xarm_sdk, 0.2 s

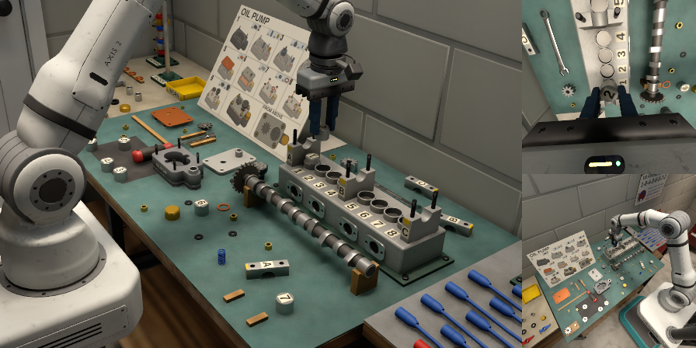R 633 41 172, 0 1 -100, -100 2 0, 29. Base. Camera -135 -857 709, 50 72 -48, 83 -56 1
arm.set_servo_cartesian([633.3, 40.9, 172.0, 179.9, 0.4, -90.9])
arm.set_gripper_position(222)
base.move(0.0, 0.0, 0.0)

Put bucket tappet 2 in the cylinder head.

arm.set_servo_cartesian([635.6, 33.6, 139.7, 180.1, 0.2, -90.0])
arm.set_gripper_position(153)
base.move(0.1, 0.0, 0.0)
